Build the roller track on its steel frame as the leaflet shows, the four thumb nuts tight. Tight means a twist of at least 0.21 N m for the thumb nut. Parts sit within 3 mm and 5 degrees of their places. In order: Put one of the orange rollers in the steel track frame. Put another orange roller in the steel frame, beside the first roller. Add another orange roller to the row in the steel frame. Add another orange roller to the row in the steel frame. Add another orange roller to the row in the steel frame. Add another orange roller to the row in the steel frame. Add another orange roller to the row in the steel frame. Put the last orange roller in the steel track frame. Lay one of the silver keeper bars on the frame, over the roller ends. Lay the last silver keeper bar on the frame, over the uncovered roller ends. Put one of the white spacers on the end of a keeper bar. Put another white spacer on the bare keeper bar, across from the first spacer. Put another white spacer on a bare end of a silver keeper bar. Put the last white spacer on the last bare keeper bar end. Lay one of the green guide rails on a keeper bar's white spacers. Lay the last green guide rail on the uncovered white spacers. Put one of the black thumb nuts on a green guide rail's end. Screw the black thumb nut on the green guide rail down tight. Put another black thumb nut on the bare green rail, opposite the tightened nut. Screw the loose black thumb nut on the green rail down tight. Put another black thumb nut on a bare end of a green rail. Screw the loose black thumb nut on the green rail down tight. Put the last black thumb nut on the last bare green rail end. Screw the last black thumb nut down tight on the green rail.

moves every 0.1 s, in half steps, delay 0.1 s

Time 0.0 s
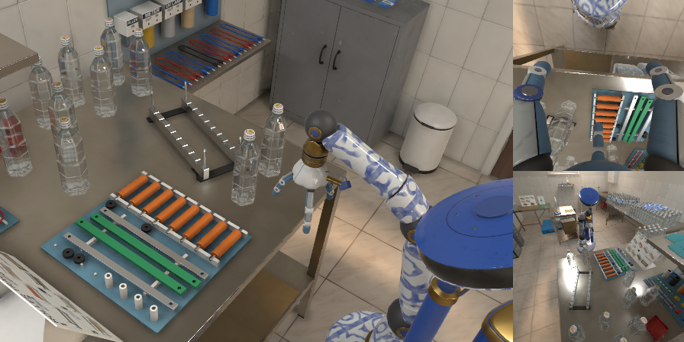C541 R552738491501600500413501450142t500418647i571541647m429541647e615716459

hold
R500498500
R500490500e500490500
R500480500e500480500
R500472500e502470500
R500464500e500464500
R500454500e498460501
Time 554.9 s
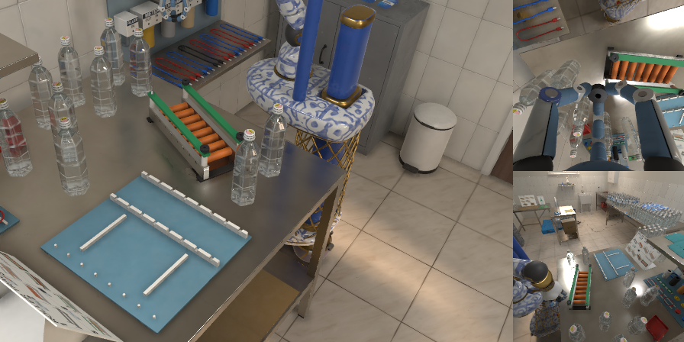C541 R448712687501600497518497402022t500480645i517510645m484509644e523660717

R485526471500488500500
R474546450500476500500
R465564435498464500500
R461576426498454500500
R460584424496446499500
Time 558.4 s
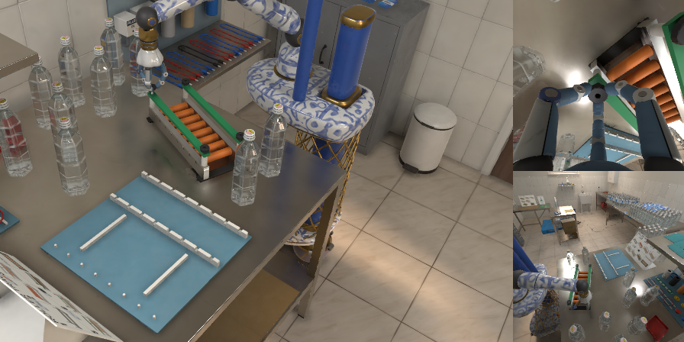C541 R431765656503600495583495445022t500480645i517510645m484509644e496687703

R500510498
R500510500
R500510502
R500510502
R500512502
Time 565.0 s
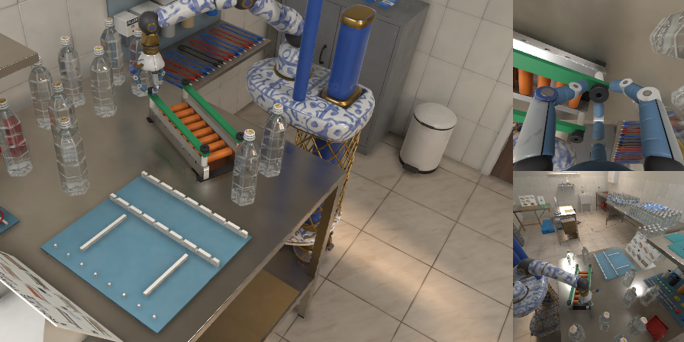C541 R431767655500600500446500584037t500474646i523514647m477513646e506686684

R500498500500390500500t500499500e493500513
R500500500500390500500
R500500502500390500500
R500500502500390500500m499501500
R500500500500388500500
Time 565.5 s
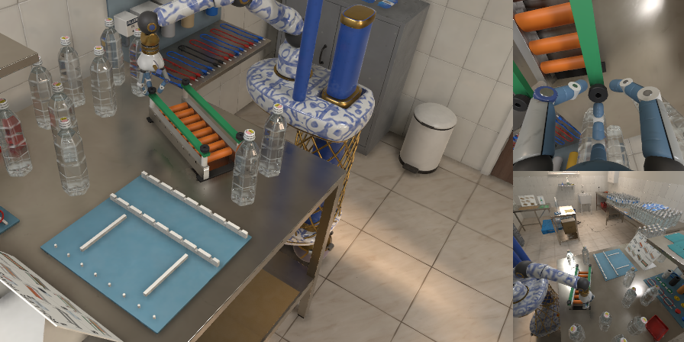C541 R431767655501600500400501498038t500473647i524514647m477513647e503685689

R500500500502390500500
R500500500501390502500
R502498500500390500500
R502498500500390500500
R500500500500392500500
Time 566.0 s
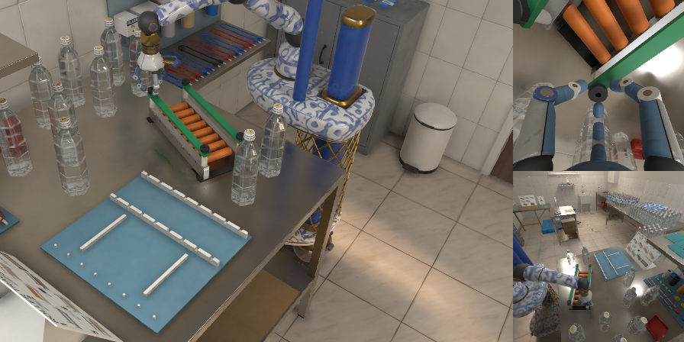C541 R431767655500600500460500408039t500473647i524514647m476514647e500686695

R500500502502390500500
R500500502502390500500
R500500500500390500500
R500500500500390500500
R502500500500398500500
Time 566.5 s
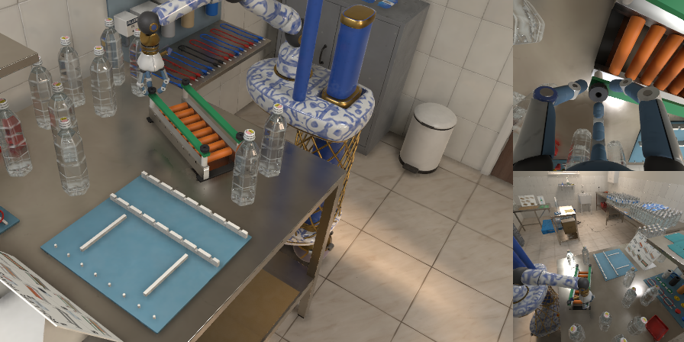C541 R431767655500600500549500413039t500473647i524514647m476514647e498687698

R502500500500434500500
hold
hold
hold
R500498500500494500500t500505500i495497500m504497500
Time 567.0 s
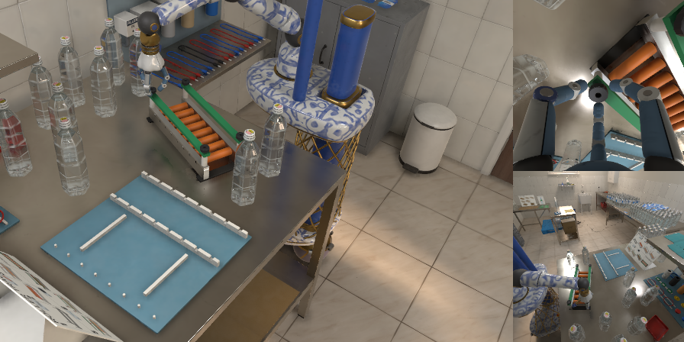C541 R431767655500600500578500438039t500473647i524514647m476514647e497687701

R500496500500488500500
R500500500500488500500t500505500m504497500
R500502500500496500500t500501499i498499499m502499499
R500502500500538500500t500507497i491495496m509495496
R500500500500584500500t500502500i498499500m502499500
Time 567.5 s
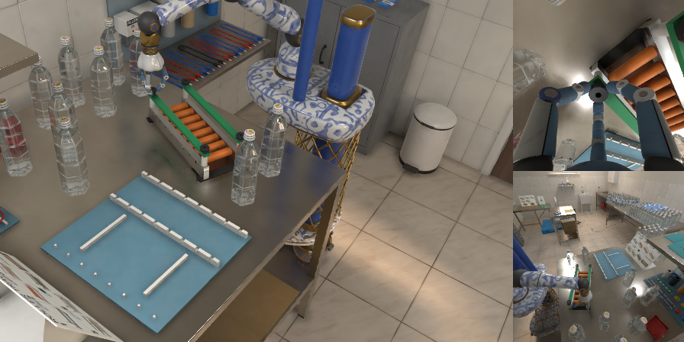C541 R431767655500600500580500440028t500478646i519511646m481511646e496687701

R500498500500606500500t500504499i494497498m506497498
R500498500500612500500t500512495i484492492m515491492
R500500500500610500500t500518491i476488485m522486486
R502500500498608500500t500515493i479490488m518488489
R502498500498610500500t500513494i482491490m516490491e514494479
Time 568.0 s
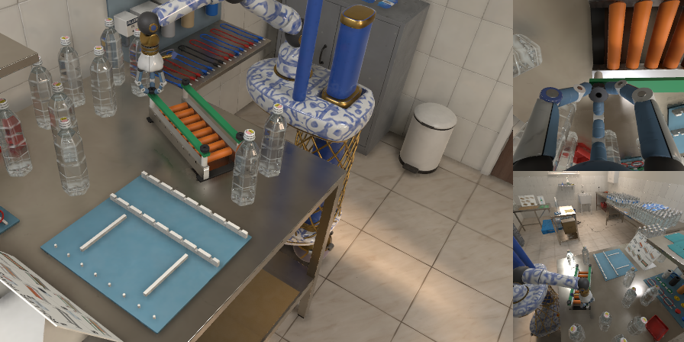C541 R431767656500600500485500401022t500480645i517509645m483509645e499686696

R500498498500610500500t500512495i483491491m515492492
R500498498500612500500t500511495i484491491
R502498499498610500500m514492493
R502498499498610500500i484492492m514493493
R500498498500610500500t500511495i485493492
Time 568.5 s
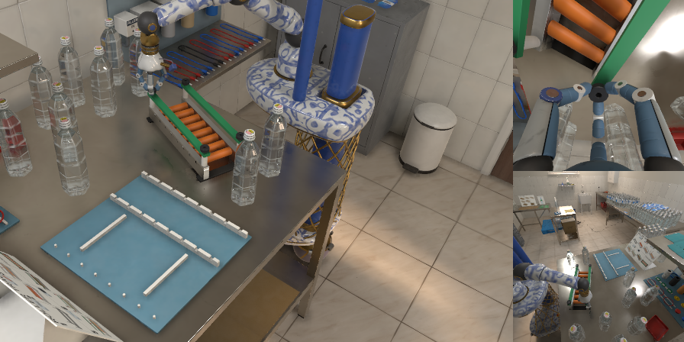C541 R431767656501600500412500452023t500480646i517509646m483509645e502686692

R500498498500610500500m514493493
R500498498498610500500t500510495m513493493
R500498498498610500500
R500498498500612500500
R500498498500612500500
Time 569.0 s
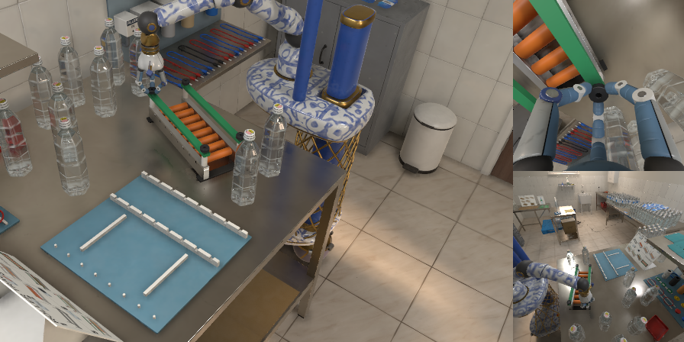C541 R431768656501600500413501550023t500480645i517510646m483510646e504686688

R500498498498610500500t500511495i484491491m515491492
R500496498498610500500
R500496498500610500500
R500498498500610500500
R500498498500602500500e512506476
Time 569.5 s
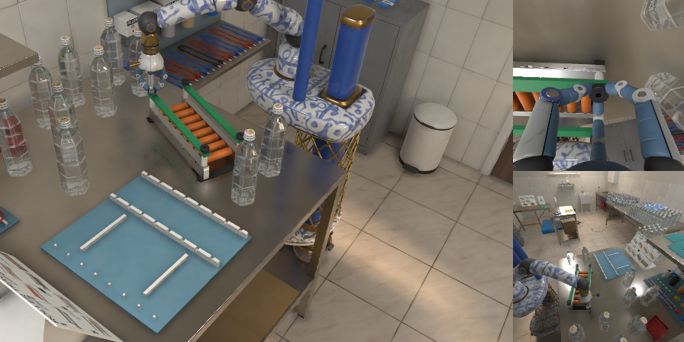C541 R431768656500600500498500600023t500481645i517510646m483510646e506686683

R500496498500566500500
hold
hold
hold
R500496500500504502500t500505498i492495496m508495496
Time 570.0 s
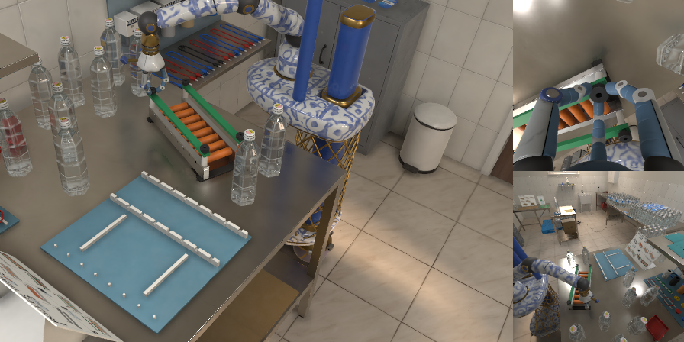C541 R431768656500600500537500593023t500481645i517510646m483510646e508687680

R500494500500510502500t500499500i499500500m501500500
R500496500500512500500i501500500m499500500
R500498500500504500500t500499500i501501500m498500500
R502500500500462500500t500498499i501501499m498500499
R502500500500416500500t500497500i501501500m498501500
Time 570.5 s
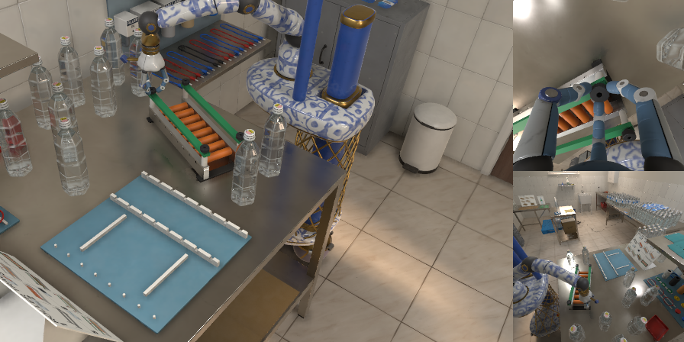C541 R431767655499600500540500592027t500479645i520512646m481512646e508687679

R500500502502392500500t500497500i502501499m497502500
R500500502502388500500i502501499
R500500500500388500500t500498500i502501500
R500500502500388500500t500497501i502501501m498501501
R500500502500390500500
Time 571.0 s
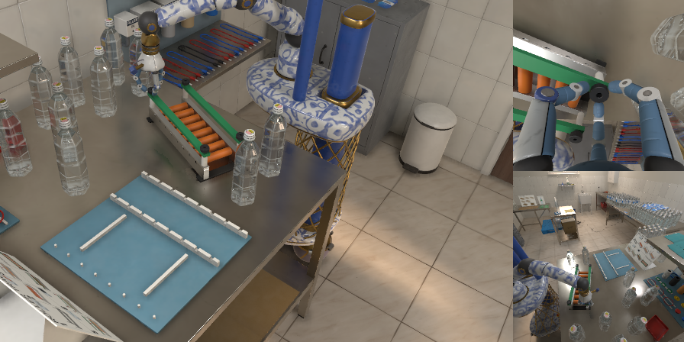C541 R431767655500600500436500577035t500475645i522513646m478513646e505686685

R500498500500388500500t500498501
R500498500500388500500i501500500m499500500
R500500500500388500500t500499500
R500500500502390500500
R502500500501390502500t500499500
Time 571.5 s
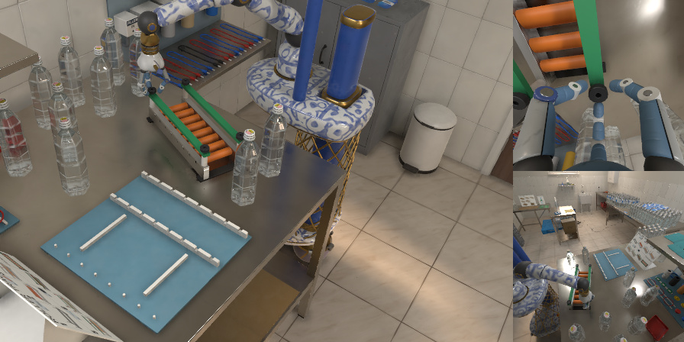C541 R431767655501600500401501484038t500473646i524514646m476514647e502685690

R501498502500388500500
R500498502500388500500
R500500500500386500500
R500500500502388500500
R500500500502390500500e494504509
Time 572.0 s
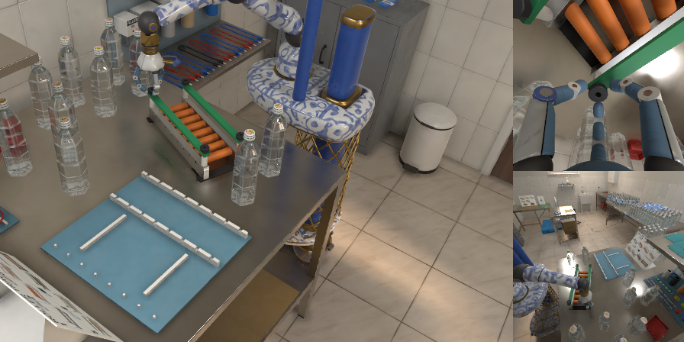C541 R431767655500600500454500411039t500472646i524514646m476514647e500685695

R500500500500388500500
R502500500500388500500
R501500502500388500500
R500500500502386500500
R500500500502396500500
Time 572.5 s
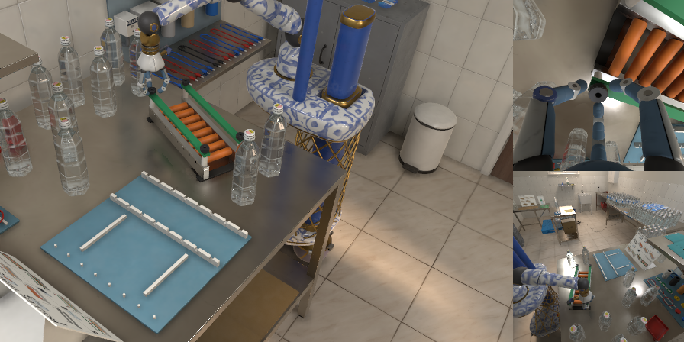C541 R431767656500600500554500416039t500472646i524514646m476514647e498686699

R500500500500434500500
hold
hold
hold
R502498500500494500500t500504500i496498500m504498500
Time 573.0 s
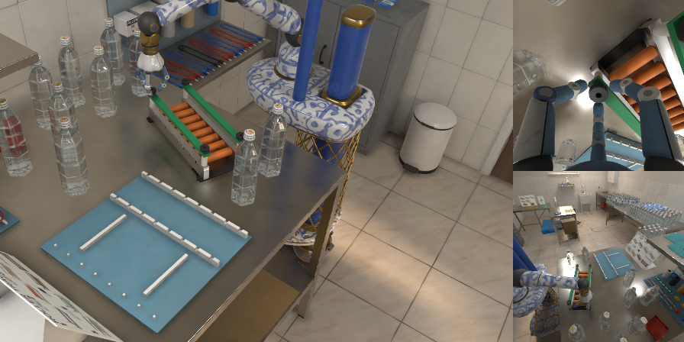C541 R431767655500600500582500443039t500472646i524514646m476514647e497687701

R502496500500488500500
R500498500500488500500t500504500i496498500m504498500
R500502500500496500500t500504500i496498500m504498500
R500504500500538500500i496498499m504498499
R500502500500584500500t500509496i488493494m513493494
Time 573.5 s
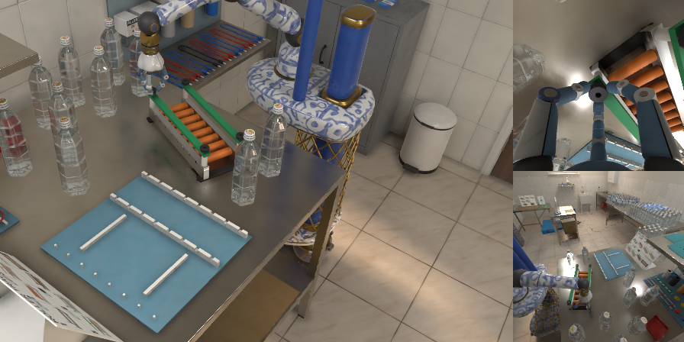C541 R431767656500600500584500445028t500478646i519511646m481511647e497687701

R500500500500608500500t500515493i481489489m519488489
R500498500500612500500
R500496500498612500500t500512494i482492490m516489490
R500496500498612500500i482493491
R500496500500612500500m515489491
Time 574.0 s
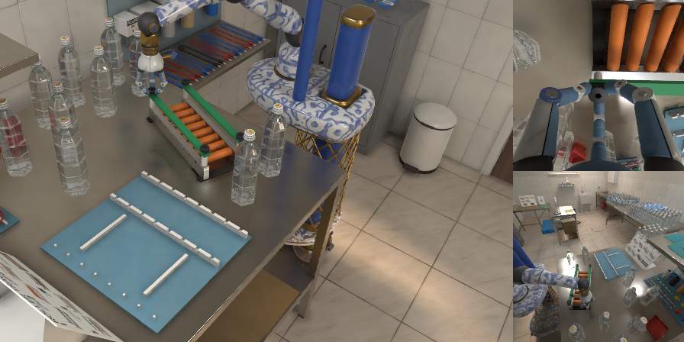C541 R431768655501600500500500400023t500480645i518508645m484511645e499686697

R500496500500612500500t500512495
R500496500500610500500
R500496500498610500500
R500496500498612500500
R502496500500612500500i483495492
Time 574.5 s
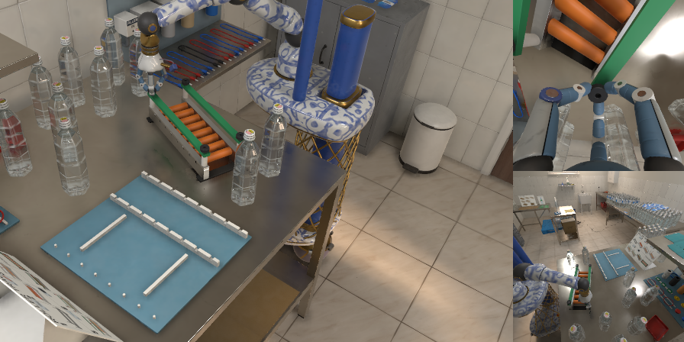C541 R431768655501600500409500458023t500480646i517508645m484510646e502685692

R502496500500612500500e514500477
R502496500498612500500t500511495i484495492m514490492
R502496500498612500500t500510495
R502496500500612500500t500509496i486494493m514491492
R502496500500614500500
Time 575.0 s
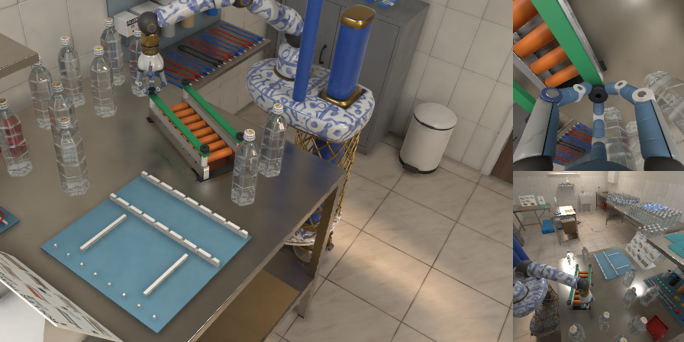C541 R431768655500600500418500558023t500480645i517509645m483510646e505686686

R502496500500610500500
R502496500498610500500i486495493
R502496499498612500500
R502496499500612500500m513490493
R502496499500604500500i485495493
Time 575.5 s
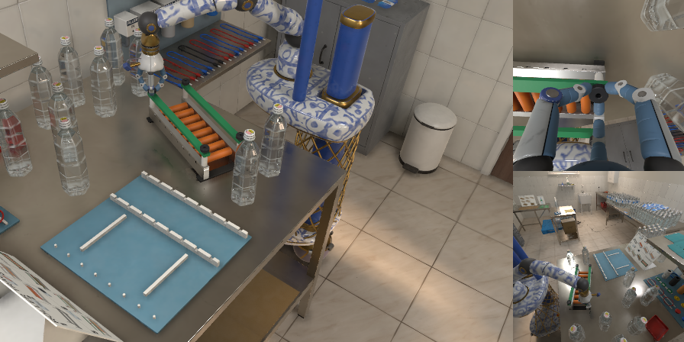C541 R431768656500600499497501600023t500481645i517509646m483511646e506686683

R502496499500568500500
hold
hold
hold
R502494499500504500500t500504498i493498497m507495497
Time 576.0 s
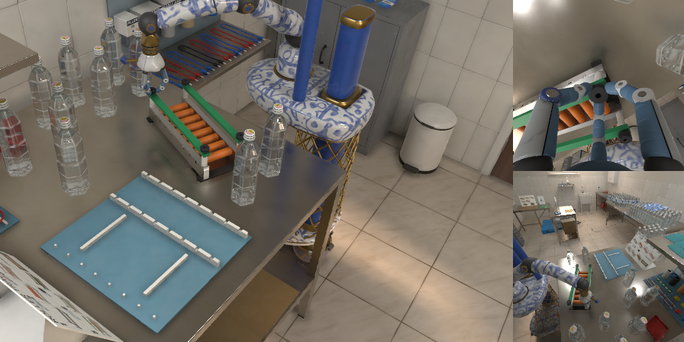C541 R431768656500600500537500593023t500481645i517510646m483511646e507687680

R502494499500510500500t500501500i499500500m501500500
R502496499500512500500t500499500i501500500m499500500
R502498500500504500500t500498500i501501500m498500500
R502498500500460500500t500498499i500501499m498500499
R501500502500412500500t500497500i501501499m498501500e496494509
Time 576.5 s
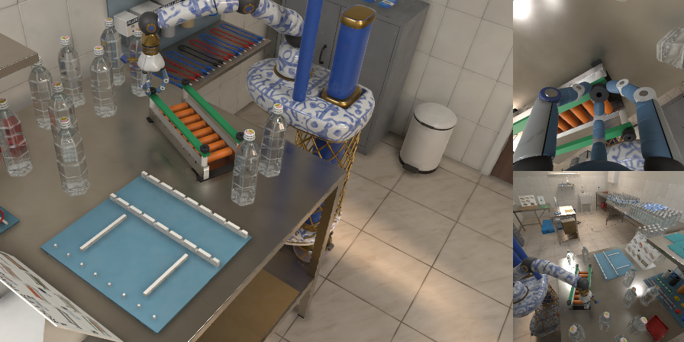C541 R431767655500600500540500592028t500479646i520511647m482512646e508687680

R500500502500390500500t500497500i502502499m497502500
R500500500500386500500t500497500i503502500m497502500
R500500502500386502500t500497500m497501500
R500500502501384502500t500497501i502501501
R500498500502386500500m498500501
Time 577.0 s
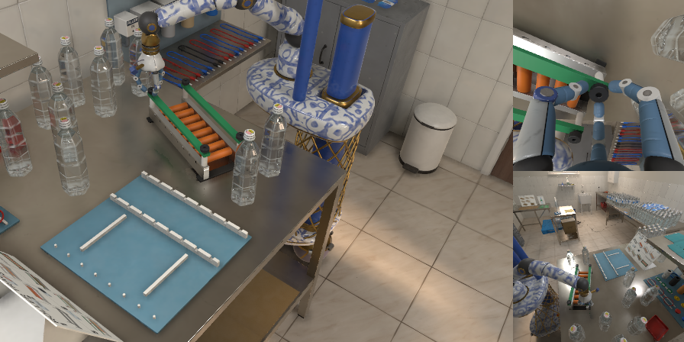C541 R431768656500600499443500582036t500474645i522513646m478514646e506686684

R500498500500388500500
R500500502500386500500
R501500502500386500500
R500500500502384500500
R500500500502386500500
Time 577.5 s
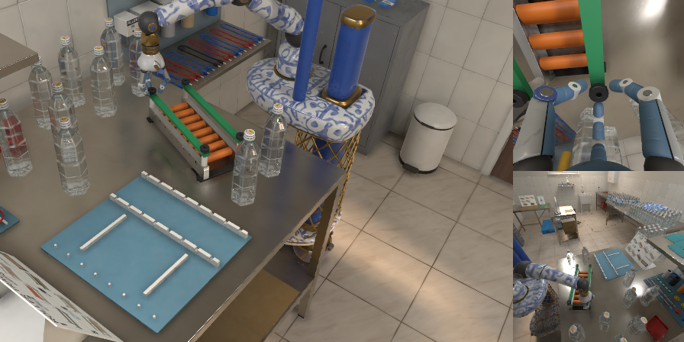C541 R431767656500600500400500490038t500473646i523514647m476514647e503685690

R500500500500386500500
R500500500500386500500
R500498502502386500500
R502498500502386500500
R502500500500386500500
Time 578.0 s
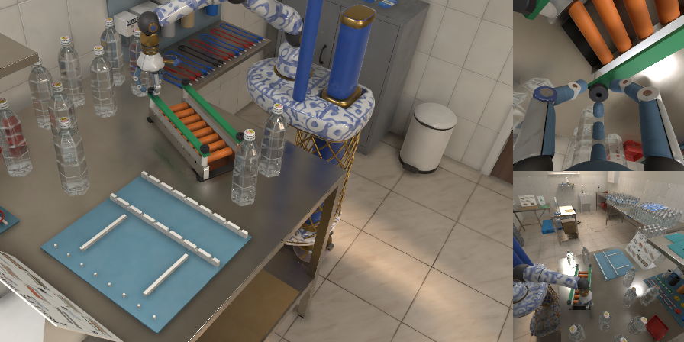C541 R431767656500600500460501408038t500473646i523514647m476514647e500686695

R500500500500384500500
R500500500500384500500
R500500500502386500500
R500500502502386500500e495504511
R500500500500394500500
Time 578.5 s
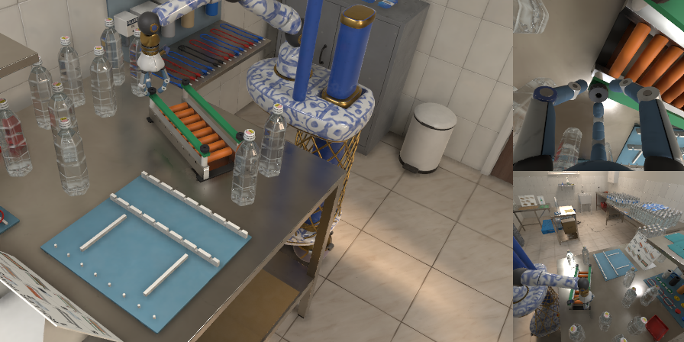C541 R431767656500600501560501420038t500473646i523514647m476514647e497687699

R502500500500432500500
hold
R500498500500496500500
hold
hold
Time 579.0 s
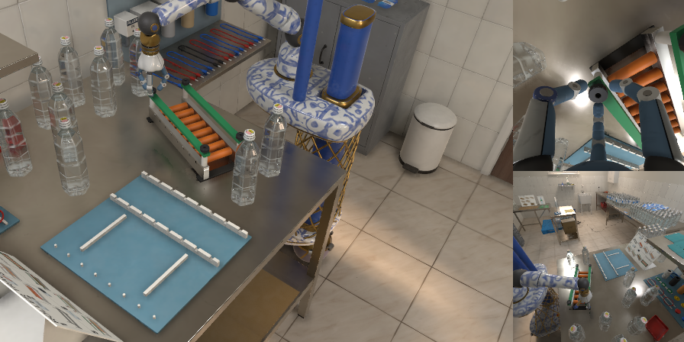C541 R431767656500600501587500451038t500473646i523514647m476514647e497687701

R500498500500496502500t500502500i498499500m503498500
R500498500500490502500t500505500i496498500m505497500
R502500500500486500500i496497500m505497500
R502502500500494498500t500505500i496497500m504498500
R500502500500540500500t500503499i496498498m505497498
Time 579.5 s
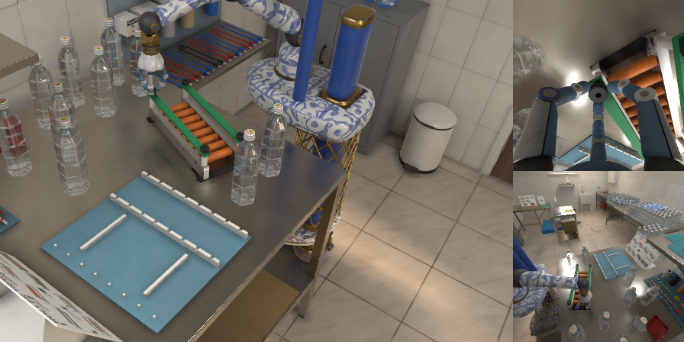C541 R431767656500600501591500458029t500477646i520511647m481511647e497687701

R500500500500588500500t500509497i488494495m513493494
R500500500498610500500t500509496i487493494m513492493
R500498502498614500500t500510495i487493493m514490492
R500498502500614500500t500509496i488494494m512490493
R500498502500614500500
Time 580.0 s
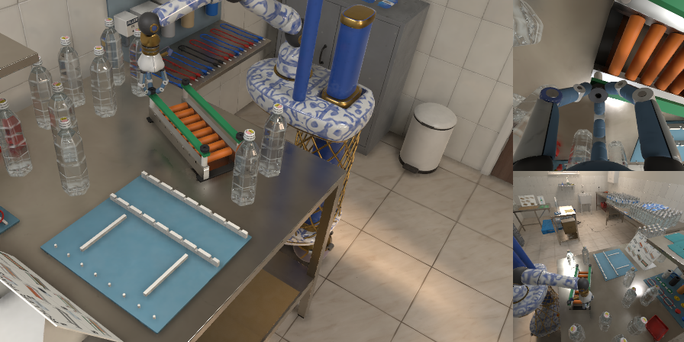C541 R431768655500600500529500404023t500480645i517509645m484511646e498686698

R500498502500616500500i488493494
R500498502498616500500
R500498502498612500500
R501496502498616500500
R501496502500614500500
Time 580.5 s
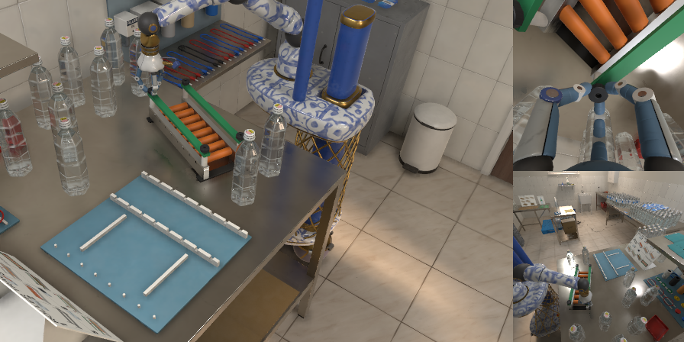C541 R431768656500600500431500428023t500480645i517509646m484511646e501686694

R502498500500616498500
R502498500499614498500
R502496500498614500500
R502496500500614500500
R502496500500616500500e515500475
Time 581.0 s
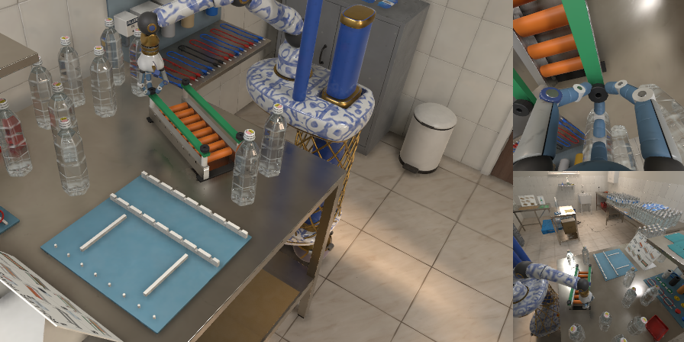C541 R431768656500600499403500526023t500480646i517509646m484511646e503685689

R502496500500614500500i488494494m511489493
R502496500500614500500
R502496500498614500500
R502496499498614500500m510490494
R502496499500614500500i489494495
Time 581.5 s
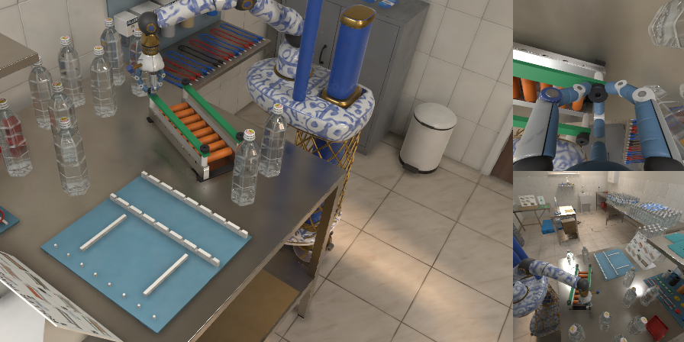C541 R431768656500600499476501597023t500480646i517509646m484511646e506686684

R500496498500608500500t500508496
R500496498500566500500
R500496498500524500500
hold
Rt500509496i488494494m511489493
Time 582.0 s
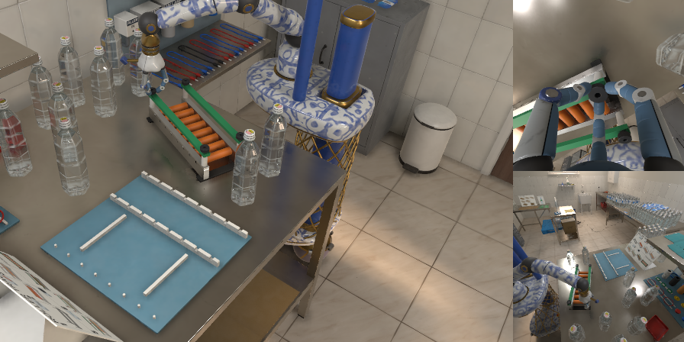C541 R431768656500600500537500593023t500480646i517509646m484511646e507687680

R500496498500500500500t500507497i491495496m508492495
R500496498500504500500t500502499i497498499m503497499
R500494498500510500500t500499500i501500500m499500500
R500496498500512500500t500499500i501501500m499500500
R500498500500502500500t500498500i501501500m498500500
R502500500500458500500t500497500i501501499m498500499
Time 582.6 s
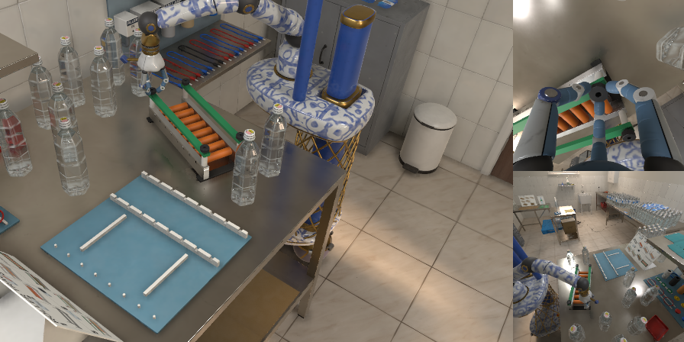C541 R431768656500600500543500590027t500479646i519510646m482512647e508687680

R501500502500410502500t500496500i503502499m497501499
R500500502500386502500t500498500
R500500502500382500500t500499500i503501500m497502500
R500500500502382500500t500499501i502501501m497501501
R500498500502380500500t500498501e492498515
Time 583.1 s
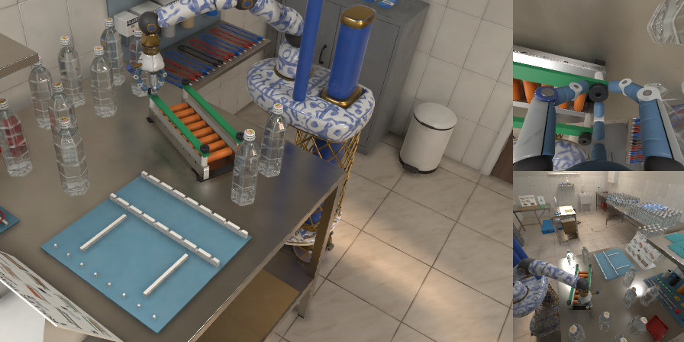C541 R431768656500600500459500591035t500475646i523512646m479514646e506686684

R500498500500382500500
R500500500500380500500m499500500
R500500502500380500500t500499500i500501500
R501500502502380500500
R500500500502380500500
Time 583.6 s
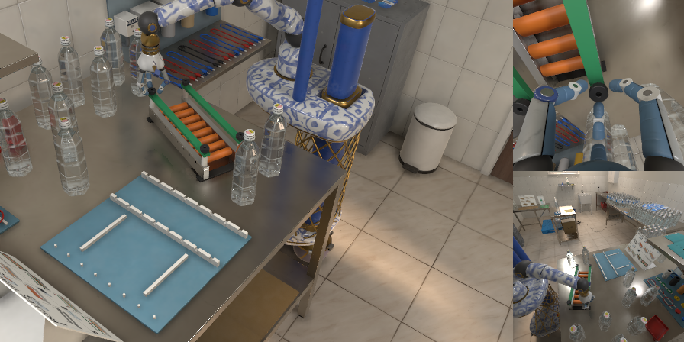C541 R431768656500600500400500503038t500473647i524514646m477514647e503685689

R500500500500382500500
R500500500500382500500
R500500502500382500500
R502500500502380500500
R502500500502382500500
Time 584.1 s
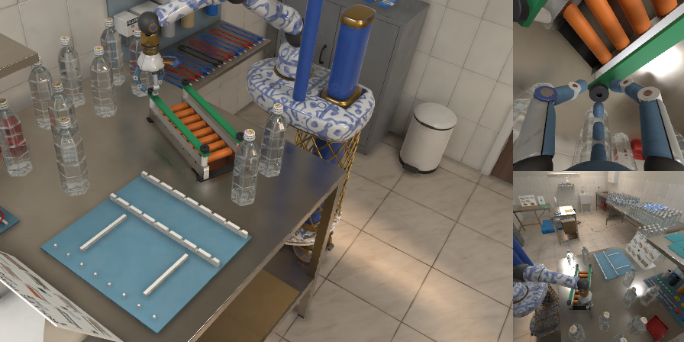C541 R431768656500600500452500412039t500473647i524514646m476514647e500685694

R500498500500380500500
R500498502500382500500
R500500500502382500500
R500500500502382500500e493504511
R500500500500382500500
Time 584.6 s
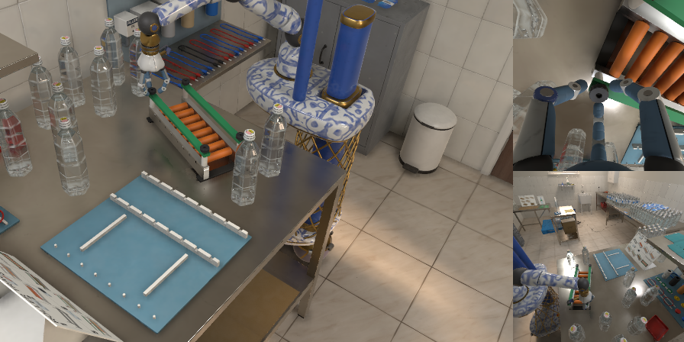C541 R431768656500600501556500417039t500472647i524514646m476514647e498687699

R502500500500388500500
R502500500500430500500
R500500500500472500500
hold
hold
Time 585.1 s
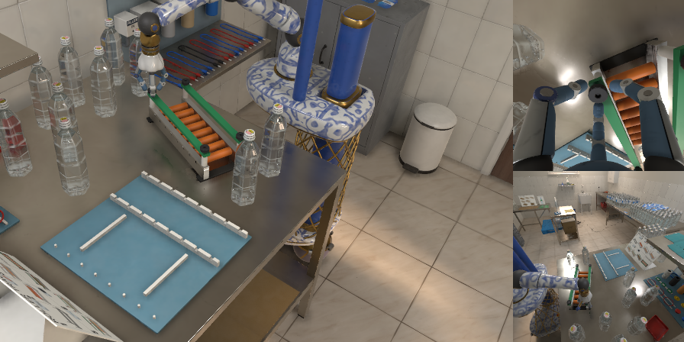C541 R431768656500600501595500469039t500472647i524514646m476514647e496688702

R500498500500506500500t500503500i498498500m502498500
R500496500500510500500t500505500i496497500m504497500
R500498500500512502500t500505500m504497500
R502500500500516502500t500505500i496498500m505498500
R502502500500542500500t500501500i499500500m501500500
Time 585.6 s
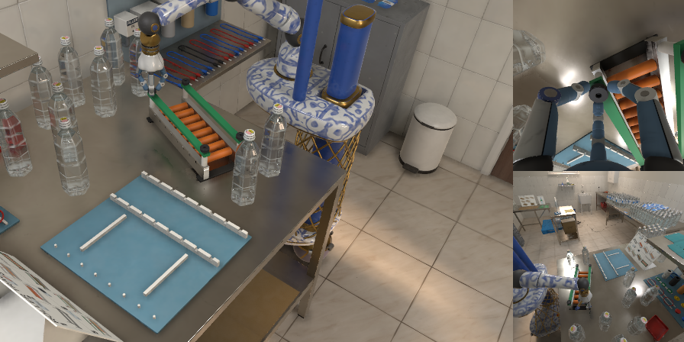C541 R431768656499600500592501462030t500478647i520512647m480511647e496687702

R500500500500572498500t500506498i493496497m508496497
R500500500500588500500t500512494i485491492m515490491
R500500500498590500500t500518491i479487487m522486486
R501498502498592500500i480489488
R502498500500590500500t500517491i479489487m521486487
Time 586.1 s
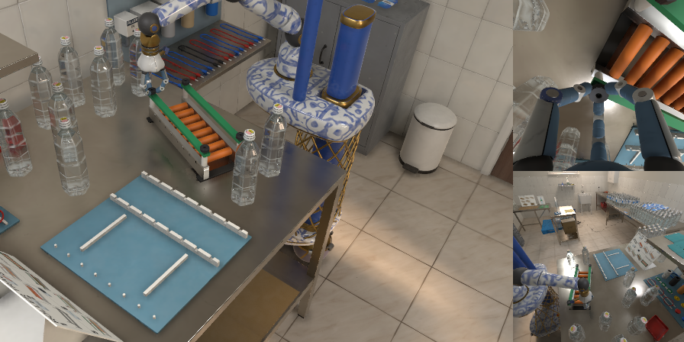C541 R431768656500600500547500412023t500481646i517509645m483510645e498686699

R502498500500590500500t500518491i478488486m522486486
R500496500500590500500
R500496500498590500500i478487486m523486485
R500496500498590500500
R502496500498590500500m522486486
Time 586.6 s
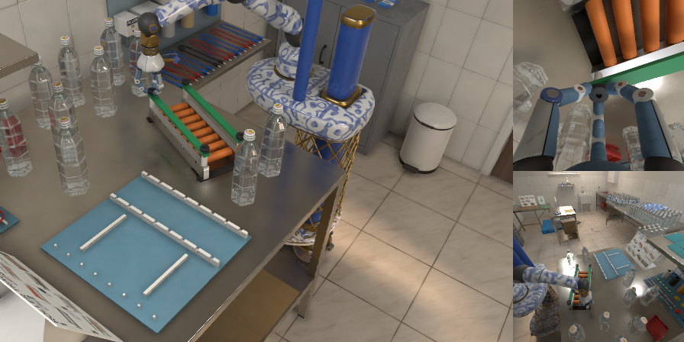C541 R431768656500600500466500406022t500481645i517509645m483510645e500686695

R500496500500590500500
R500496500500590500500
R500496500500590500500
R500496500498590500500
R500496500498590500500t500513494i482495491m512487492
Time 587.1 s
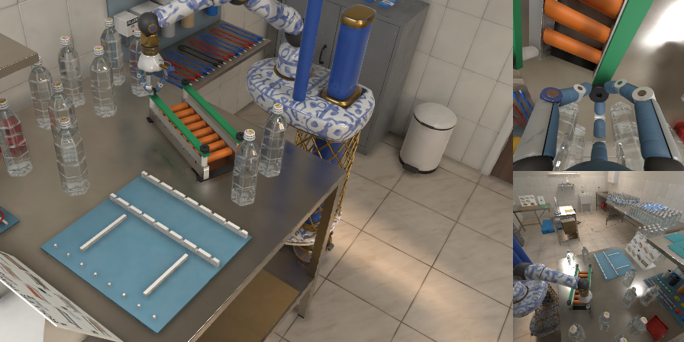C541 R431768656501600500407501463022t500481646i518506645m485512645e502685692

R502496500500590500500t500512494i482498492m510486492
R502496500500590500500i480499492m510484492e514500479
R500496500500590500500t500514493i478498490m512482490
R500496502500592500500t500516492i476498488m514479488
R501496502500590500500i475499488m514477487
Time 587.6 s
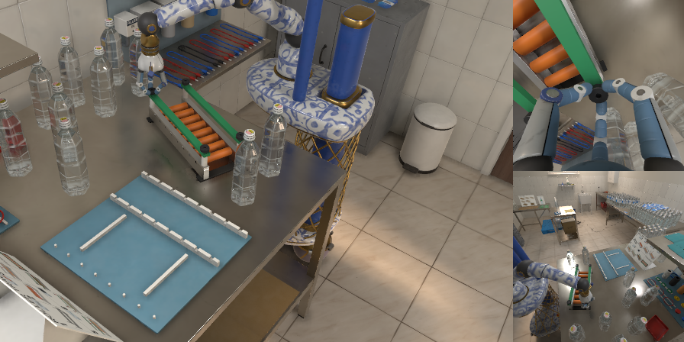C541 R431768656501600500414501551022t500481645i518503645m486514645e504686686

R501496502500586502500i474501488m513476487
R501496502500566502500i474503488m511475488
R502498500500496500500i474505489m510473488
hold
Rt501515492i474505488m510473487
